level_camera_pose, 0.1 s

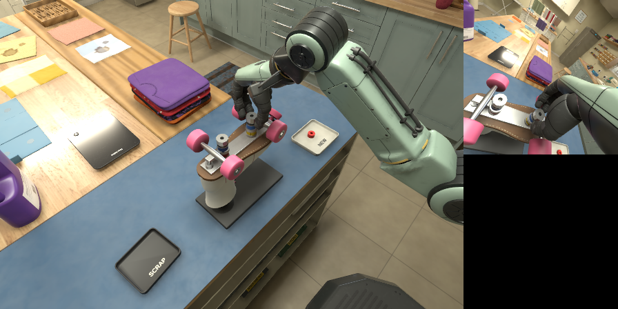R 35 440 486, -1 100 0, -52 0 85, 32, tips 20 31 149, 31 82 150, 8 81 150, -13 49 80. Camera 704, -2 76 64, 100 3 0
R509610372499600500448500585032t500500500i500500500m500500500r500500500

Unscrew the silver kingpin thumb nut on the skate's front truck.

R508610372500600500481500598031
